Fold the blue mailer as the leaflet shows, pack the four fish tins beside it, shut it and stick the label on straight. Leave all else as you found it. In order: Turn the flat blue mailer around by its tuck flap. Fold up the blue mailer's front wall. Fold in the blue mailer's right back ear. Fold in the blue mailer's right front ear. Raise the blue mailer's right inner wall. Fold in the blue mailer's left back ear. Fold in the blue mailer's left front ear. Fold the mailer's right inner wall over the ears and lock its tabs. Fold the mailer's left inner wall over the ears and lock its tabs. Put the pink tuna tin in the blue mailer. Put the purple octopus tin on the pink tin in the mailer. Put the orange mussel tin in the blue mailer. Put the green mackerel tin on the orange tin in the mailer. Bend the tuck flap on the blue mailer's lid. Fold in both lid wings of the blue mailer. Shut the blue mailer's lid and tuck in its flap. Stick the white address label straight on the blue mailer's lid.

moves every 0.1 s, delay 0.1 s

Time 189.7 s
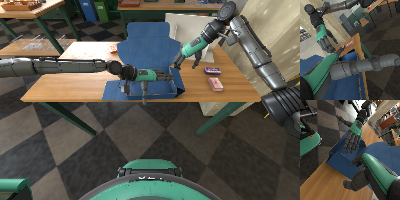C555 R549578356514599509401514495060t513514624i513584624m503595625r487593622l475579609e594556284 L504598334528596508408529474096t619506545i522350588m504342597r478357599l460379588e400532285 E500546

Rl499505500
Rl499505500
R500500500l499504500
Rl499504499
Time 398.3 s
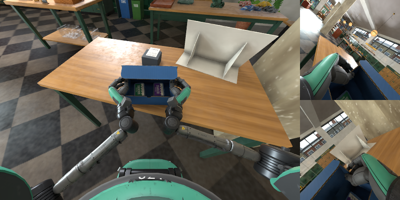C555 R528583337472506596595487528009t517533624i521559626m502556625r488553621l472554609e594588254 L469584337526505596595513473000t516460624i520446625m504448625r488453620l472450609e420602229 E500546

Rt499483500i499523497m502523498r499517501l500521500
Rt499489500i500511500m502513500r500512500
Rt499496500i500502501m501504501r500511500
Ri500496502m500498501
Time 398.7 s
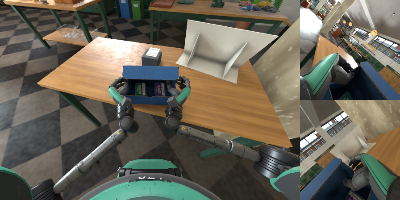C555 R528583337472507596595487528048t515516624i521580624m504579624r487572622l472577610e594588253 L469584337526505596595513473000t516460624i520446625m504448625r488453620l472450609e420602229 E500546

Rt500501500i500497501
hold
hold
R501500498
R506498484497501500500e504504483
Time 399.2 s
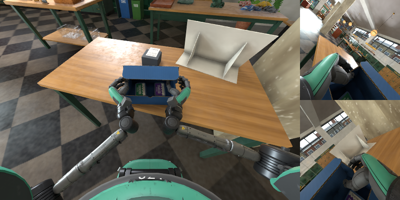C555 R528583337472507596595487528044t515517624i521576625m504577625r487577622l472578610e594588253 L469584337526505596595513473000t516460624i520446625m504448625r488453620l472450609e420601229 E500546

R515496469495502499500e511505468
R528492474492499497500e525494464 L501503501
R537488494491495495500e539475477 Lt499474488r500502499
R528483520487490492500e536466499
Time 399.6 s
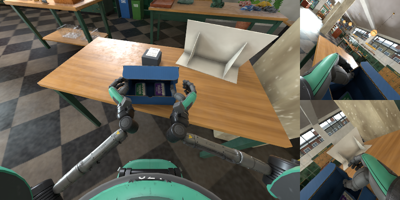C555 R533582329473514595595487529044t515517624i521576625m504577625r487577622l472578610e599589244 L469584337527505596595513473000t516460624i520446625m504448625r488453620l472450609e420601229 E500546

R512481537482487489500e524468518
R502479540479484487500e516471526
R502479534479483487500e515469524
R505479523479483487500e516467519
